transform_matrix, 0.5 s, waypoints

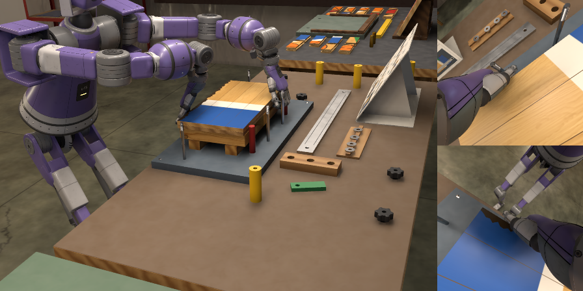R 447 150 84, 47 10 -88, -85 -19 -48, 0, tips 65 96 79, 23 80 105, 4 84 111, -13 78 106. L 522 402 85, -46 -12 -88, -86 -20 48, 0, tips 64 -96 79, 23 -80 105, 4 -83 111, -13 -78 106. Base. Camera 1501 -993 716, -59 69 -42, 77 63 -5
right matrix: 0.220 -0.854 0.472 0.447 -0.975 -0.195 0.103 0.150 0.004 -0.483 -0.875 0.084; gripper: 0.000; thumb: 0.065 0.096 0.079; index: 0.023 0.080 0.105; middle: 0.004 0.084 0.111; ring: -0.013 0.078 0.106
left matrix: 0.232 -0.856 -0.461 0.522 -0.973 -0.199 -0.119 0.402 0.010 0.476 -0.879 0.085; gripper: 0.000; thumb: 0.064 -0.096 0.079; index: 0.023 -0.080 0.105; middle: 0.004 -0.083 0.111; ring: -0.013 -0.078 0.106
base: 0.000 0.000 0.000

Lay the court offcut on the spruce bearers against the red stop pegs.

right matrix: 0.221 -0.853 0.472 0.435 -0.975 -0.195 0.104 0.147 0.003 -0.484 -0.875 0.086; thumb: 0.065 0.095 0.080; middle: 0.004 0.083 0.111
left matrix: 0.229 -0.856 -0.464 0.535 -0.974 -0.198 -0.114 0.405 0.006 0.478 -0.878 0.086; thumb: 0.061 -0.096 0.080; middle: 0.005 -0.083 0.110; ring: -0.013 -0.078 0.105
